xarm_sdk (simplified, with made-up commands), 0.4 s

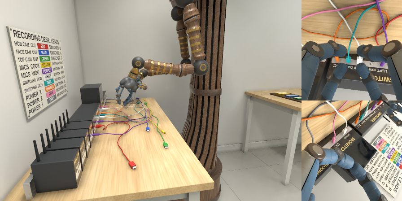R 526 -5 155, 41 83 -37, 29 27 92, 0, tips 0 -9 163, 138 0 164, 0 9 162, -133 0 167. L 499 327 129, 42 0 -91, -79 50 -37, 33, tips 0 26 179, 26 0 179, 0 -26 178, -26 0 179. Base. Camera 222 1488 436, 7 -97 -25, -100 -6 -3
right.set_servo_cartesian([525.9, -4.8, 154.7, 112.1, -7.5, 150.4])
right.set_gripper_position(0)
right.move_thumb(0.0, -9.1, 162.5)
right.move_index(138.2, 0.1, 164.0)
right.move_middle(0.1, 8.6, 162.4)
right.move_ring(-133.1, -0.3, 167.1)
left.set_servo_cartesian([499.0, 326.6, 129.4, -158.1, 12.2, -117.5])
left.set_gripper_position(144)
left.move_thumb(0.0, 26.3, 178.7)
left.move_index(26.3, 0.2, 179.1)
left.move_middle(-0.1, -26.4, 178.5)
left.move_ring(-25.8, -0.3, 178.8)
base.move(0.0, 0.0, 0.0)

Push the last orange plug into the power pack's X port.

right.set_servo_cartesian([537.5, 24.1, 152.5, 120.5, -18.0, 141.3])
right.set_gripper_position(108)
right.move_thumb(0.0, -21.8, 163.0)
right.move_index(145.9, 0.1, 157.9)
right.move_middle(0.1, 21.9, 162.9)
right.move_ring(-145.3, -0.3, 157.7)
left.set_servo_cartesian([498.8, 326.8, 129.5, -158.0, 12.2, -117.5])
left.move_index(26.4, 0.2, 179.1)
left.move_middle(-0.1, -26.5, 178.4)
left.move_ring(-25.9, -0.3, 178.7)
base.move(0.1, 0.0, 0.0)
